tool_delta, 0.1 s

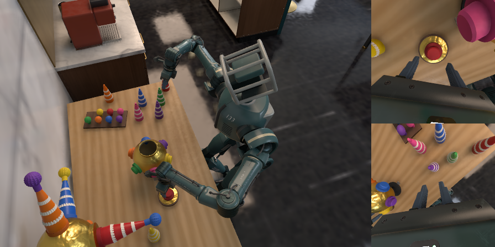R -128 1063 1040, -24 97 -7, 29 14 95, 29. L -101 1224 487, 1 100 1, 45 -1 89, 68. Base. Camera 1334, -1 81 59, 100 1 0

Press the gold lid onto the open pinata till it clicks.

R500500500 L500500499500500500500 B500500500
